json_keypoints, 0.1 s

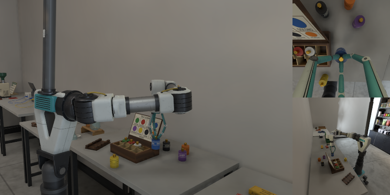R 522 -241 156, 0 0 -100, -66 -75 0, 11, tips 0 -12 198, 10 6 199, -11 7 199. Base. Camera -657 -987 610, 81 56 -16, 57 -82 1
{"arm": {"points": [522.7, -241.0, 276.1, 532.4, -229.3, 156.1, 511.8, -252.8, 156.2], "thumb": [0.0, -12.0, 198.4], "index": [9.8, 5.5, 199.2], "middle": [-11.0, 6.6, 198.9]}, "base": [0.0, 0.0, 0.000]}

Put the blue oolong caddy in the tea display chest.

{"arm": {"points": [531.9, -184.4, 287.3, 538.1, -176.4, 167.3, 524.9, -191.5, 167.3], "thumb": [0.0, 2.1, 193.4], "index": [-10.0, -5.8, 190.4], "middle": [9.3, -4.7, 190.3]}, "base": [0.1, -0.1, 0.000]}
